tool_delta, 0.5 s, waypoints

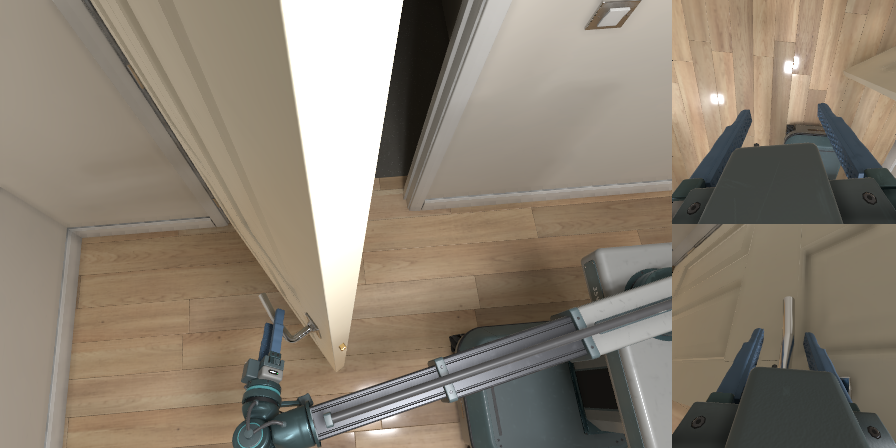R -132 993 138, 4 43 90, 46 -81 37, 48. L -30 1128 -352, 0 100 0, -26 0 97, 80. Camera 2014, -1 94 33, 100 1 0

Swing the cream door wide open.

R431526409492524476500 L500500500
